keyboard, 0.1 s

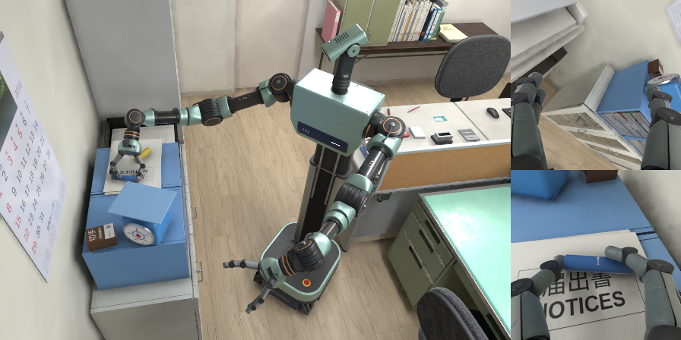R -445 1112 1032, -6 58 -82, -99 -10 0, 63, tips 0 -46 146, 12 19 143, -12 49 147. L 11 1064 556, -84 53 -15, -50 -63 59, 126, tips 0 75 145, 12 -74 147, -12 -74 147. Camera 1390, 4 71 70, 100 -6 0

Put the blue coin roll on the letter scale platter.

R> r9 x15
